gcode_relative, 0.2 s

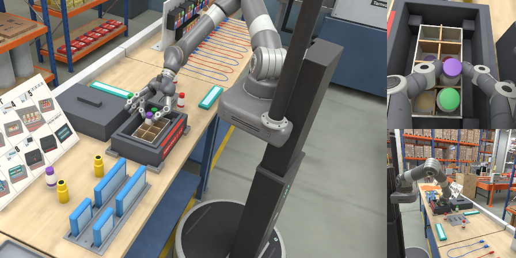R 422 215 111, -15 75 -65, 97 23 4, 20, tips 0 -23 175, 30 95 176, 0 20 178, -30 95 176. Base. Camera -308 1117 965, 39 -69 -61, -81 -57 12

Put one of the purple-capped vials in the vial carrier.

G91 G1 X0.1 Y-0.2 Z-2.6 A0.0 B0.0 C0.0 S4.8
